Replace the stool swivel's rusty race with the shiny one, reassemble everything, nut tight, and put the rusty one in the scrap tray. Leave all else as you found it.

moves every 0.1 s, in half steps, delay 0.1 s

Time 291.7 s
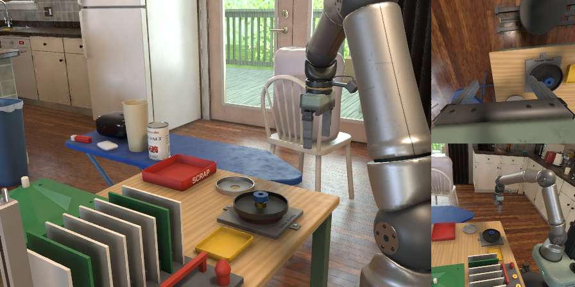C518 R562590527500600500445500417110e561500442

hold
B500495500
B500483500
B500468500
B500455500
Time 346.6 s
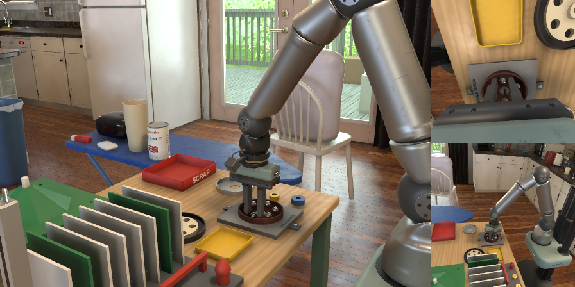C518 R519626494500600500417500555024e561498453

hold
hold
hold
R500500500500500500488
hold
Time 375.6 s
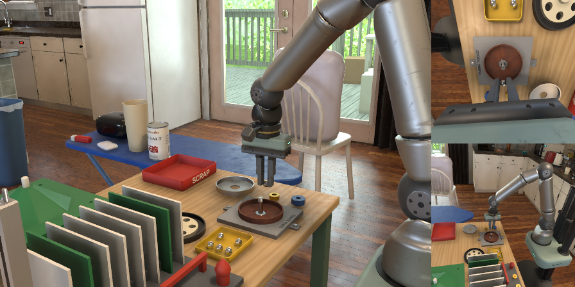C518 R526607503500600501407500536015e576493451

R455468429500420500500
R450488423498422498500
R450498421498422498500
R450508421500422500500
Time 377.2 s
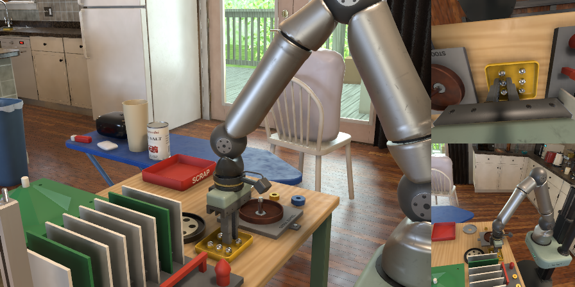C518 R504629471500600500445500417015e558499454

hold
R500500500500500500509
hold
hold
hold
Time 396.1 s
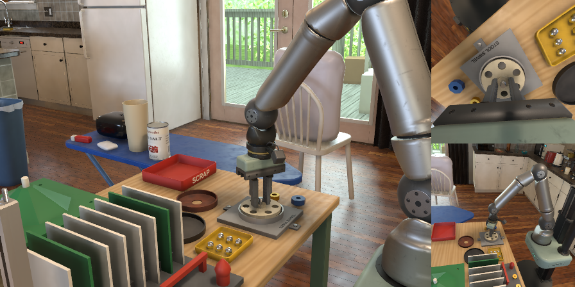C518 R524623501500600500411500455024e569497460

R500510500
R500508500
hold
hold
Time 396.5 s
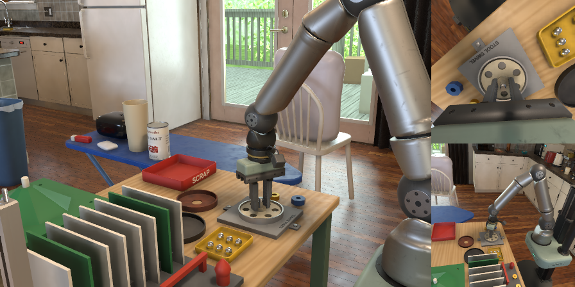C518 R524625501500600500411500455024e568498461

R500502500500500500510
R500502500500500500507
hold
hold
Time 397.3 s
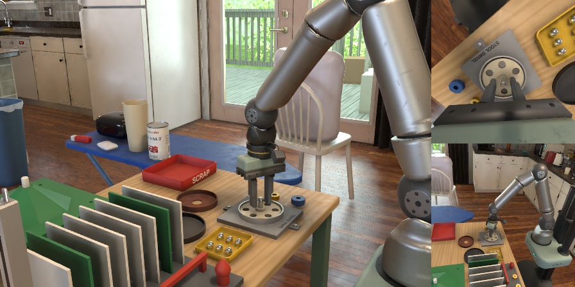C518 R524621501500600500411500455031e569497460

R489462483500494500500
R471464454500480500500
R455472429500468500500
R448486416500462500500
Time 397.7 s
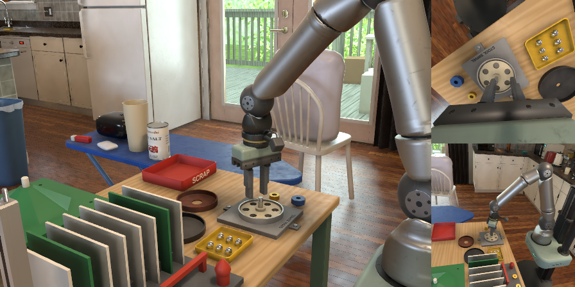C518 R520613494500600500416500446031e573494454

R445506412500458500500
R445522414500456500500
R454540427498462500500
R468560452498472500500
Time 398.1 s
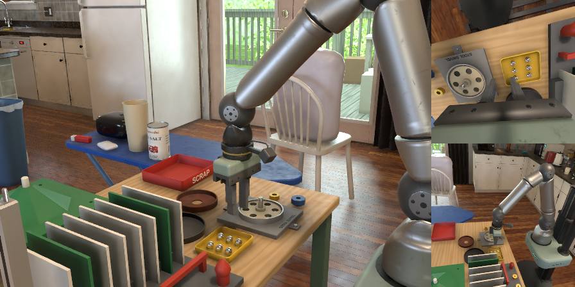C518 R508615476500600501437500423031e570494450

R484556475500484500500
R493528490
hold
hold
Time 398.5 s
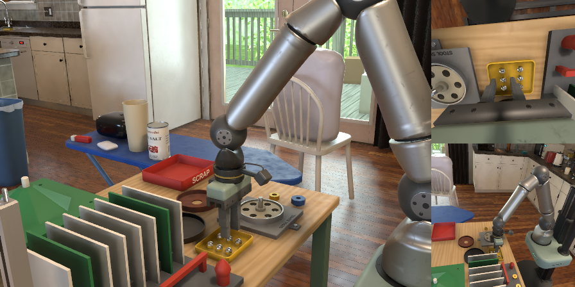C518 R504624471500600500445500416031e562498453

hold
hold
R502504500500500500493
R502508500
R500512500
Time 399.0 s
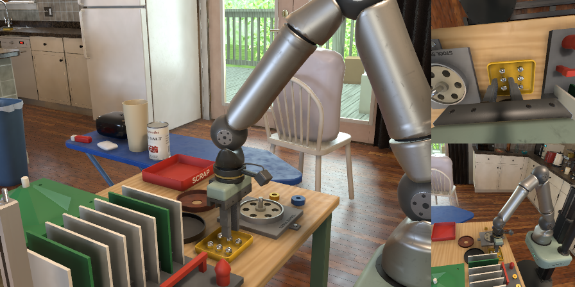C518 R505625471500600500445500417024e562498453

R500516500
R500520500
R500518500
R500510500
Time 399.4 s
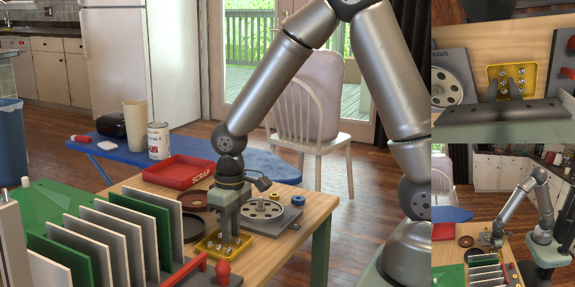C518 R505628471500600500445500416024e560499455

hold
hold
R500500498500500500488
hold
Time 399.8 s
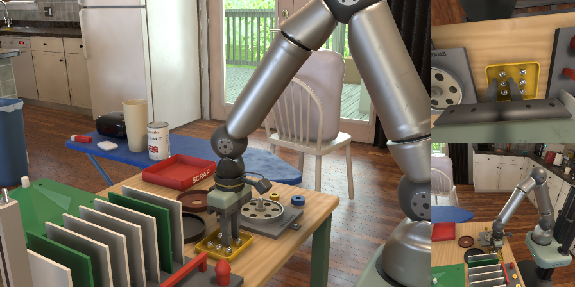C518 R505629471500600500445500417021e559499455

R500500500
hold
R500498500
R500482500
R500462500
R502438504500502500500
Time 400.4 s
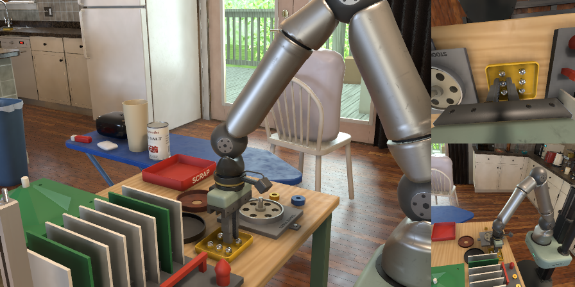C518 R505627471500600500445500416015e560499454

R505422512500508500500
R516422525500536500500
R527432540498564500500
R536452555498576500500
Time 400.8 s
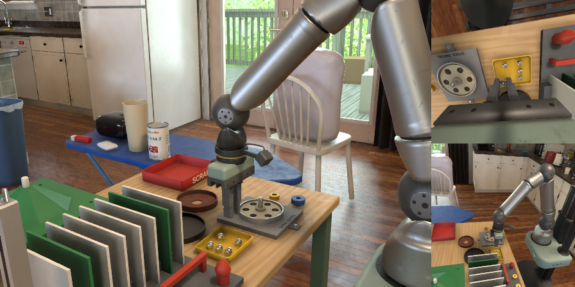C518 R506612473500600501435500424015e570494448

R543472567500578500500
R546490573500578498500
R548498575500578500500
R548506575500576500500
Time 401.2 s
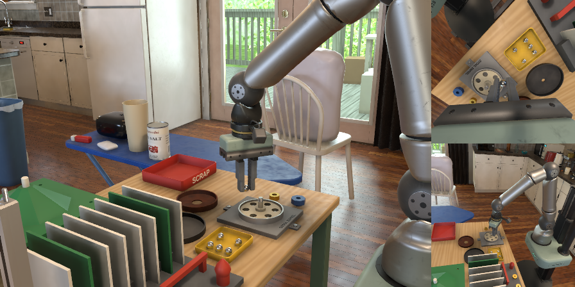C518 R517605489500600500402500481015e577492448

R547514573500576500500
R541532565500576500500
R534550554502572498500
R523566536502552498500e473518544
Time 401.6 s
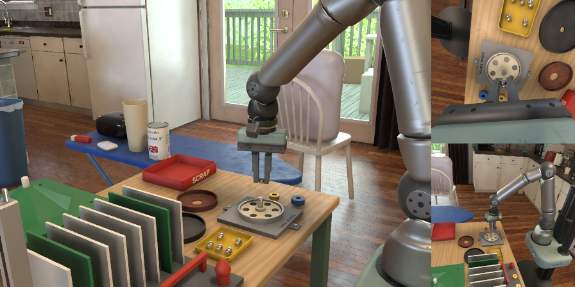C518 R527610504500600499408500539015e573494454

R511568519500528500500
R507550508500512500500
R502528500
R500518500
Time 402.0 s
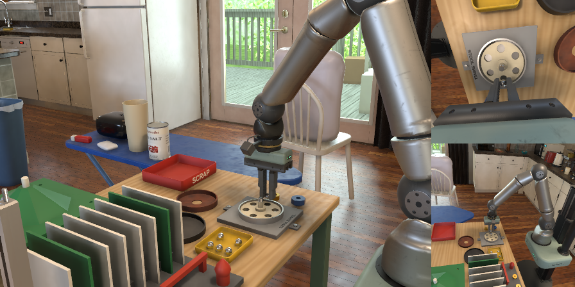C518 R529622508500600499417501556015e569497461

R500516500
R500510500
hold
hold
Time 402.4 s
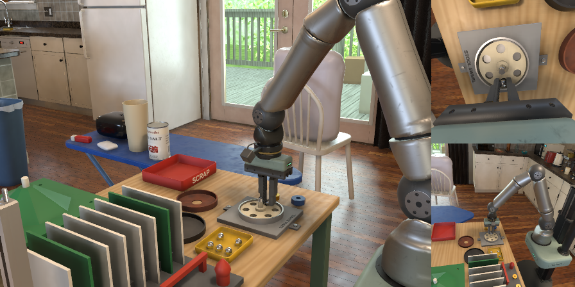C518 R529625508500600500417500556015e568498463

R500500500500500500509
hold
R500498500
R500488500
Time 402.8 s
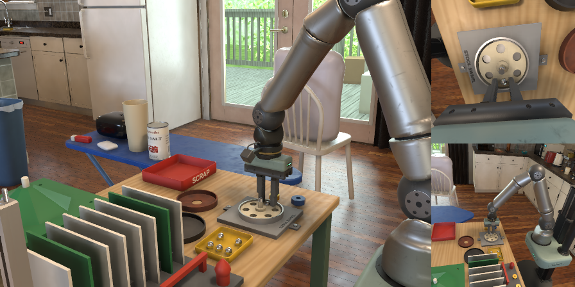C518 R529625508500600500417500556024e567499463

R498474498500498500500
R491452485500484502500
R483438465500464500500
R476448446500442500500
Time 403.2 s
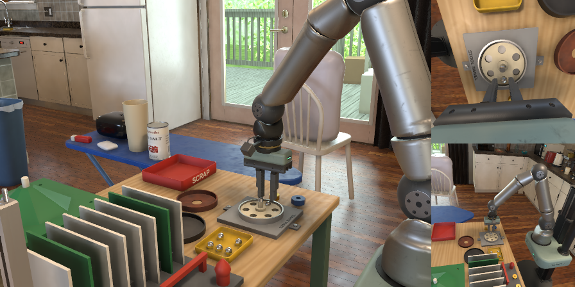C518 R528619507500600500415500552024e571496459

R467470430500424500500
R464488422500418500500
R462496421500416500500
R462502421500416500500
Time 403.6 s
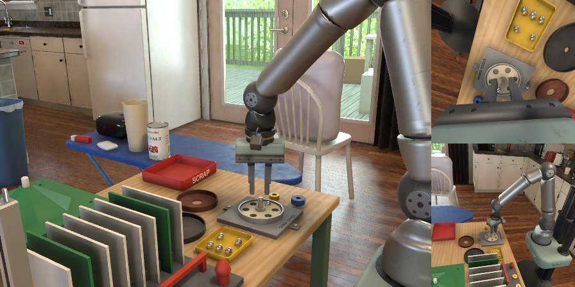C518 R521611490500600500400500493024e576493449

R462506421500416500500
R464518424500416500500
R467532432498420500500
R476552450498438498500
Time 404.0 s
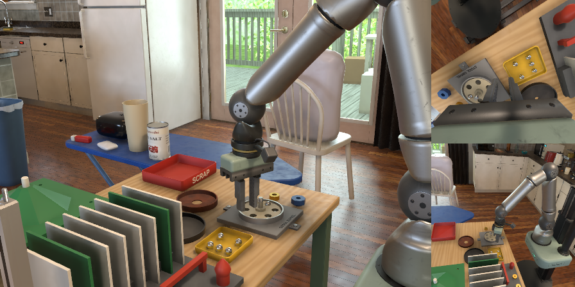C518 R512614473500600501425500434024e572494448

R486564469500460500500
R493544484500480502500
hold
hold
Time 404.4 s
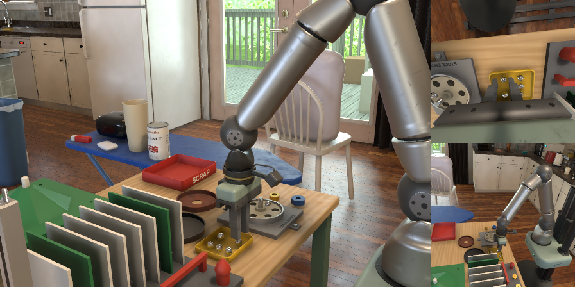C518 R509624467500600500445500416024e566496451

hold
R500510502
R500520502
R500522500
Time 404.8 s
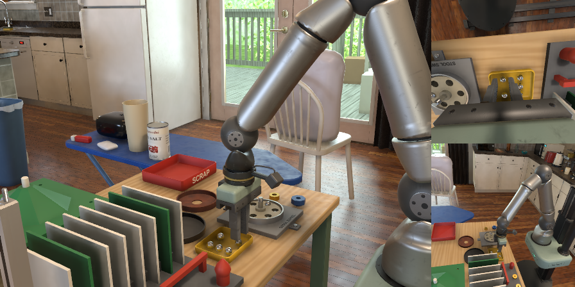C518 R510625467500600500445500417024e565496452

R500520500
hold
R500504500
R500500500
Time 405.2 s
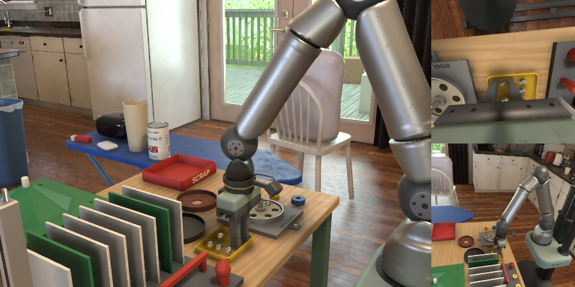C518 R509629468500600500445500417024e562498454

hold
hold
hold
R500500500500500498488
hold
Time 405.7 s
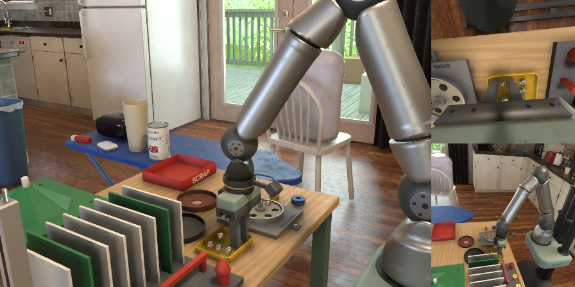C518 R509629468500600500445500417024e562498454

R500500500500500500500
hold
R500490500
R500474500
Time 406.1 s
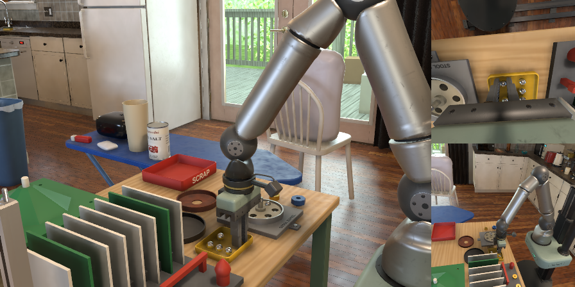C518 R509629468500600500445500417015e562498454

R500448502
R500422506
R505410520500508500500
R511414543500522500500
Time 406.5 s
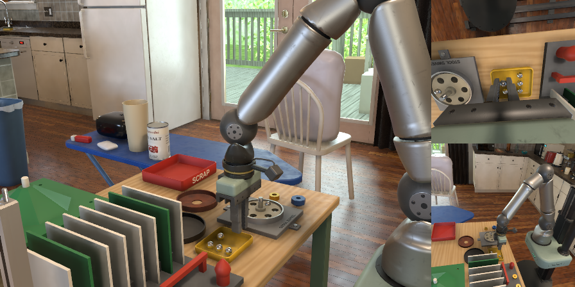C518 R510618468500600500445500417015e570494449

R517436571500530500500
R523464591500532500500
R528486602500532498500
R528500606500532500500
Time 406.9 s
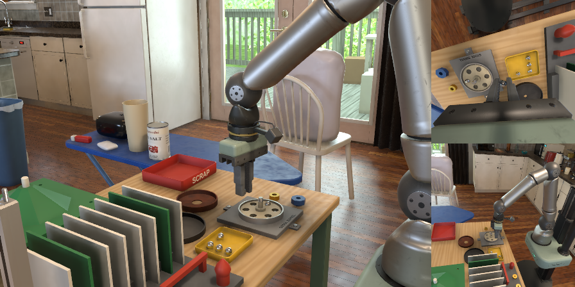C518 R513604482500600500429500429015e578492446

R525522598500532500500
R523548589500532500500
R517568567500528500500
R509580537502518500500
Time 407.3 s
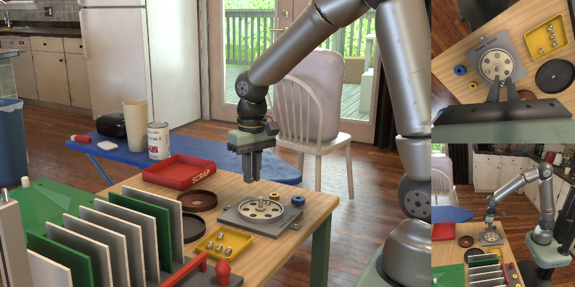C518 R519608504500600500414500449015e573495456

R503570514502508500500
R500542504
R500522500
R500518498
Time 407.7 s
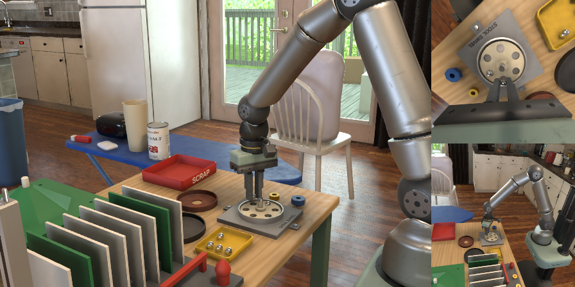C518 R520623509500600500410500457015e566500465

R500514500
hold
hold
hold
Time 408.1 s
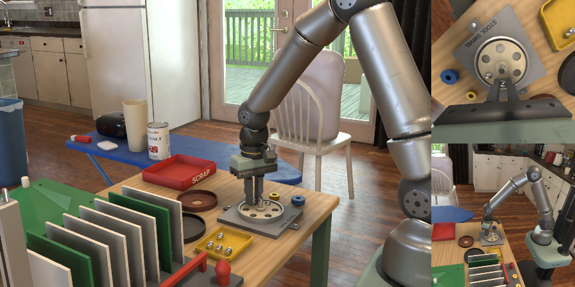C518 R520625509500600500410500456015e565501466

R500500498500500500509
hold
R500500500
hold
R500494500
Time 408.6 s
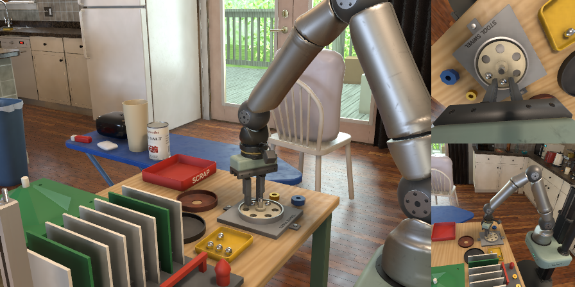C518 R520625509500600500410500456024e565501466

R500482500
R493466490500496500500
R482452471500488500500
R470454450500478500500
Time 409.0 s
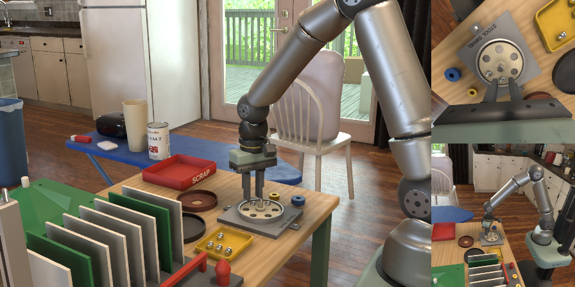C518 R519620507500600500411500454024e567499464

R459470433500470500500
R452488421500466500500
R450498417500466500500
R450506419498466500500e483502493
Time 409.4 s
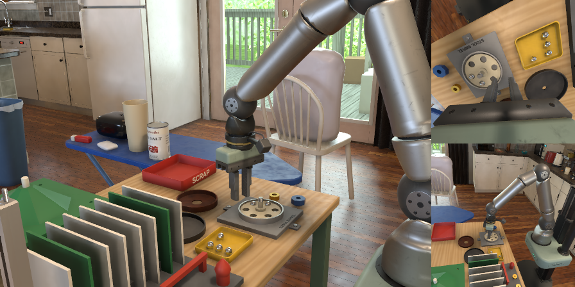C518 R508614490500600501426500433024e568496455

R450518421498464500500e476508502
R459534435500470500500
R471550454500478500500
R484546475500488500500
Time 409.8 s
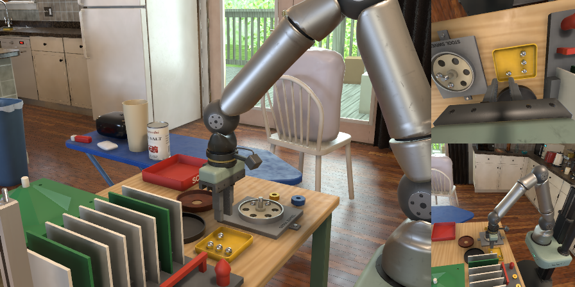C518 R499621476500600500443500418024e561499456

R495522490
R500504498
hold
hold
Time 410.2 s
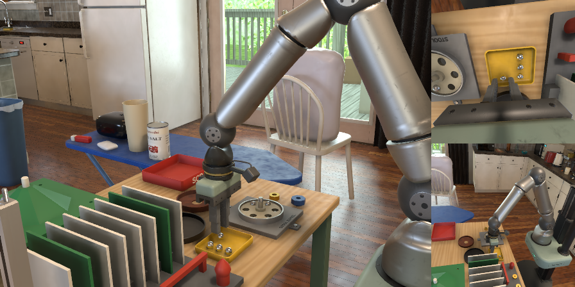C518 R499624475500600500444500417024e559500457

R500510500
R500520500
R500522500500498500500
R500520500
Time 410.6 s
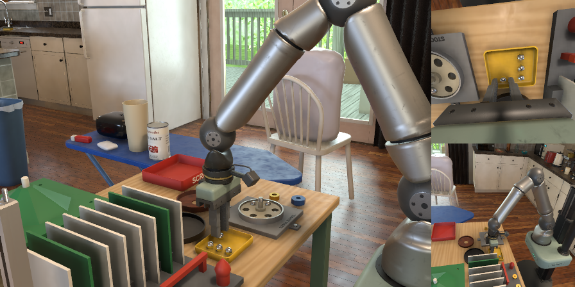C518 R499627475500600500444500417024e557501458

R502512500
R500504500
hold
hold
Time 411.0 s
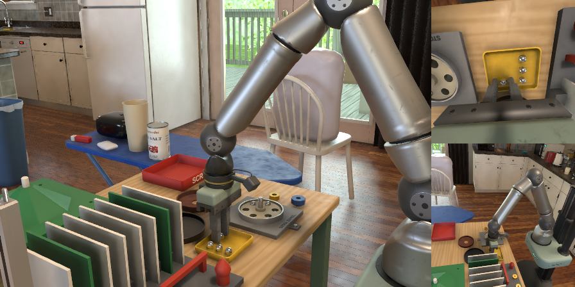C518 R499629475500600500445500416024e556502459

R500500500500500500488
hold
hold
hold
R500496500
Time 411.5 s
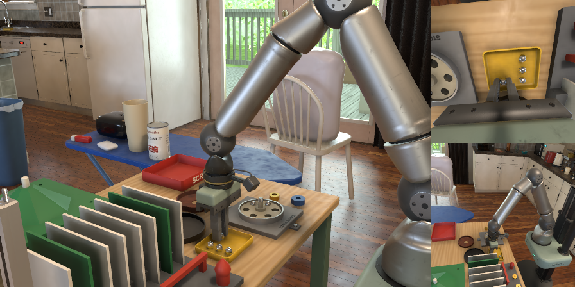C518 R499629475500600500445500416015e556502459

R500482500
R500462500
R504436502
R509414507500498500500
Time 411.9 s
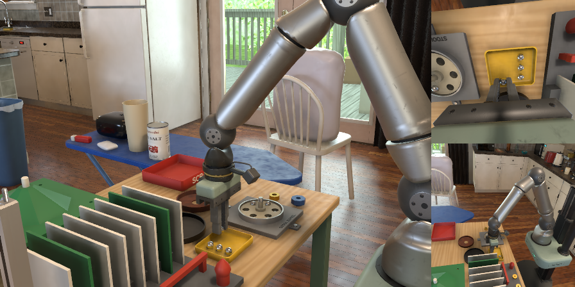C518 R499623475500600500445500416015e558500457

R526410520500486500500
R547422537500474500500
R568450551498470498500
R579476560498468498500
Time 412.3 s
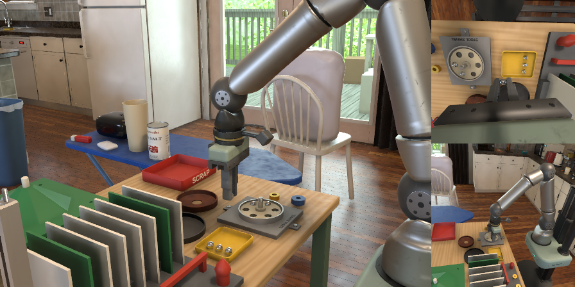C518 R507605481499600500457500410015e572494450

R583494566500468500500
R585508564502468500500
R577534559500468498500
R564558549500470500500
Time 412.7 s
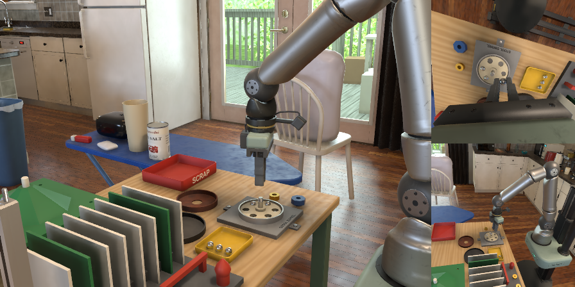C518 R527607496500600500483500402015e581492449

R541576533500480500500
R519578515502488500500
R506556506
R504528502
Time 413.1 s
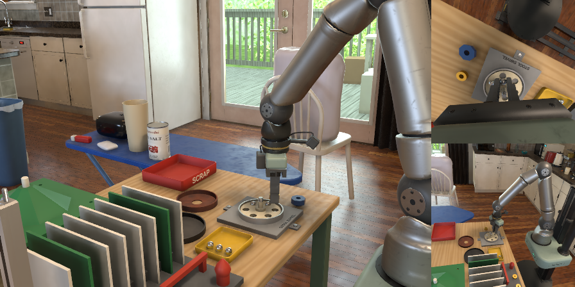C518 R533622501500600500494500400015e576495459

R500518500
R498516500
R500510500
hold
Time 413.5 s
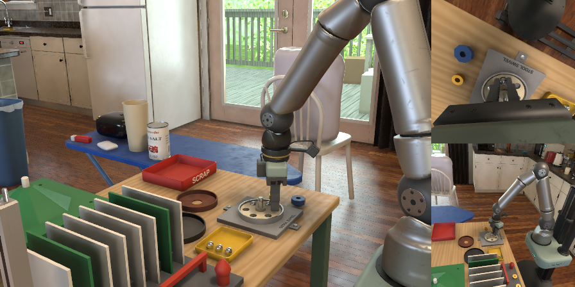C518 R533625501500600500493500400015e575496461

hold
hold
R500500498500500500509
hold
hold
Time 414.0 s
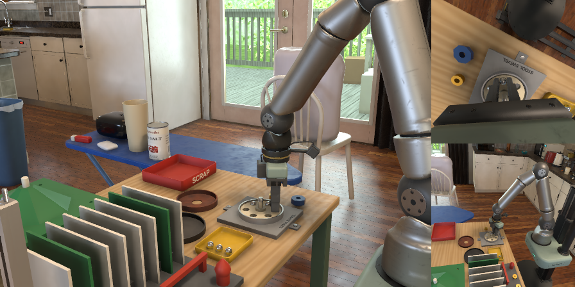C518 R533625501500600500493500400024e575496461

hold
R500494500
R500482500
R493464492500502500500
